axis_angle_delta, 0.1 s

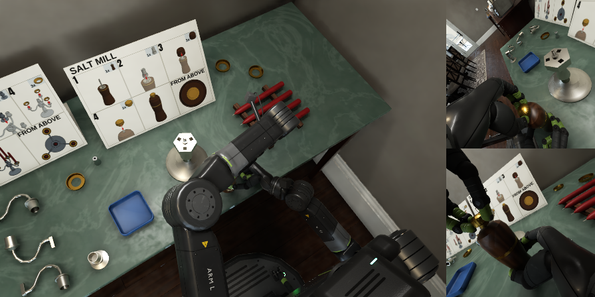R 437 -55 61, 32 89 -34, 94 -34 0, 38, tips 16 21 124, 23 73 125, 6 74 125, -10 43 56, -22 42 51. L 438 -53 176, 1 1 -100, -2 -100 -1, 17, tips 14 -31 124, 24 -63 126, 7 -61 125, -10 -42 56, -22 -42 51. Base. Camera 170 187 1055, 33 -25 -91, -50 -86 6

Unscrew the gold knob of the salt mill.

right position: 0.0 -0.1 0.0; rotation: -0.15 -0.79 -0.60 0.2; gripper: 2.3; thumb: 0.2 3.5 -1.2; index: -0.2 -2.0 -0.6; middle: -0.1 -1.7 -0.6; ring: 0.0 -0.1 0.0; little: 0.0 0.0 0.0
left position: 0.0 -0.2 0.1; rotation: -0.02 0.06 1.00 7.5; gripper: 0.2; thumb: 0.4 -2.3 -0.8; index: -0.2 1.3 -0.4; middle: -0.1 1.1 -0.5; ring: 0.0 0.0 0.0; little: 0.1 0.1 0.1
base: 0.0 0.0 0.0
